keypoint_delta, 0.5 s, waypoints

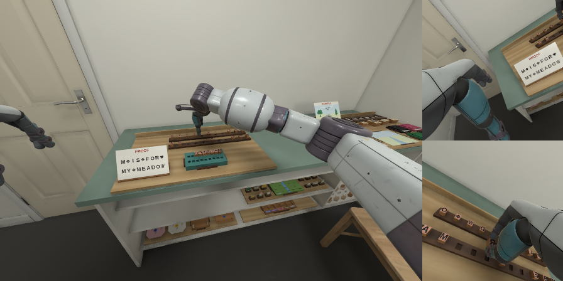R -68 350 682, -1 100 10, -11 -10 99, 5, tips 21 39 153, 24 75 154, 9 55 82. L -444 208 263, 0 100 0, 27 0 -96, 119, tips 22 14 152, 30 -130 154, 6 -130 154. Base. Head -16 31. Camera 1253, 0 52 85, 100 0 0

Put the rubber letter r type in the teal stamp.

R483506380500499500501501491t501510497i501491497m500501496 L500500500500500500500500500 B500500500 E501500
